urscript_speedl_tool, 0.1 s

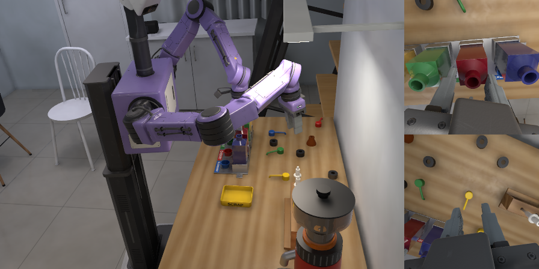R 258 674 1132, 14 99 6, 35 0 -94, 32. L 85 748 1317, 0 100 0, -44 0 -90, 46. Base. Camera 905, -5 51 86, 100 10 0

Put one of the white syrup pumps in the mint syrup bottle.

speedl(in_tool([-0.102, 0.164, 0.008, 0.03, -0.19, -0.27]), a=5) # right
rq_move(168) # right
speedl(in_tool([0.026, -0.169, -0.058, 0.00, 0.00, 0.00]), a=5) # left
rq_move(130) # left
set_base([0.000, 0.000, 0.00])
